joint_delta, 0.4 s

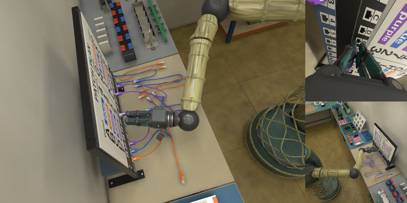R joints 91 41 72 91 -2 82 18, 1004 -323 1016, 86 -51 -1, 0 -1 100, 10. Torso joints 618. Base. Camera 981 39 1757, -11 -46 -88, -89 43 -12

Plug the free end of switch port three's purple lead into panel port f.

R500500499495498493501490 B500500500
